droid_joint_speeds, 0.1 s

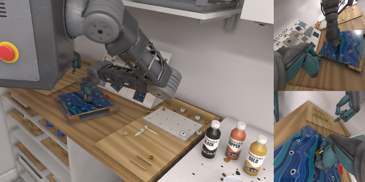R joints 27 41 -61 105 27 -50 27, 467 -98 932, -1 0 -100, 83 56 -1, 10, tips 17 29 107, 18 63 108, 7 44 64, -10 42 56. L joints 72 14 -90 52 114 -58 -71, 602 0 1024, 0 0 -100, 9 100 0, 0, tips 21 -44 80, 17 -48 124, 7 -44 74, -10 -40 66. Torso joints 622. Base. Camera -573 -341 1522, 89 -1 -45, 2 -100 6

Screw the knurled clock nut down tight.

[-0.52, -0.63, 0.39, 0.04, -1.43, -1.18, 1.74, 1.00, 0.000, 0.000, 0.000, 0.000, 0.000, 0.000, 0.000, 0.000, 0.000, 0.000, 0.000, 0.000, 0.00, -0.01, 0.00, -0.01, 0.00, 0.00, 0.00, 1.00, 0.000, 0.000, 0.000, 0.000, 0.000, 0.000, 0.000, 0.000, 0.000, 0.000, 0.000, 0.000, 0.000, 0.000, 0.000, 0.00]
